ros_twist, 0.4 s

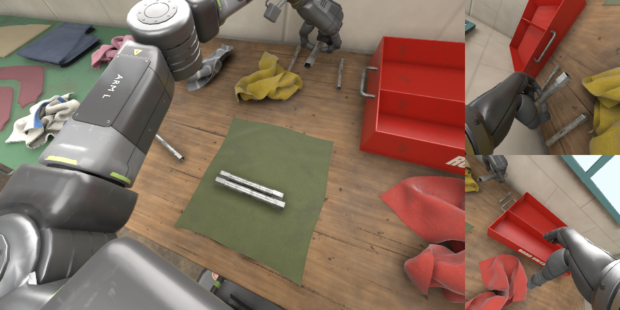R 459 -223 1003, 0 0 -100, 99 10 0, 96, tips 15 -12 123, 21 106 124, 4 106 125, -13 107 122, -28 104 102. L 729 122 856, 28 -1 -96, 1 100 0, 8, tips 18 -31 107, 18 -61 107, 7 -45 63, -10 -43 56, -22 -42 51. Base. Head 30 47. Camera 180 39 1191, 40 34 -85, 48 -87 -12

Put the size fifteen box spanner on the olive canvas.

right_twist: {linear: {x: 0.000, y: 0.000, z: 0.000}, angular: {x: 0.00, y: 0.00, z: 0.00}}
right_gripper: {position: 0.096}
right_thumb: {thumb_x: 0.000, thumb_y: 0.000, thumb_z: 0.000}
right_index: {index_x: 0.000, index_y: 0.000, index_z: 0.000}
right_middle: {middle_x: 0.000, middle_y: 0.000, middle_z: 0.000}
right_ring: {ring_x: 0.000, ring_y: 0.000, ring_z: 0.000}
right_little: {little_x: 0.000, little_y: 0.000, little_z: 0.000}
left_twist: {linear: {x: -0.090, y: -0.002, z: 0.019}, angular: {x: 0.07, y: 0.02, z: 0.35}}
left_gripper: {position: 0.000}
left_thumb: {thumb_x: 0.000, thumb_y: 0.000, thumb_z: 0.000}
left_index: {index_x: 0.000, index_y: 0.000, index_z: 0.000}
left_middle: {middle_x: 0.000, middle_y: 0.000, middle_z: 0.000}
left_ring: {ring_x: 0.000, ring_y: 0.000, ring_z: 0.000}
left_little: {little_x: 0.000, little_y: 0.000, little_z: 0.000}
cmd_vel: {linear: {x: 0.000, y: 0.000}, angular: {z: 0.000}}
head: {pan: 0.00, tilt: 0.00}
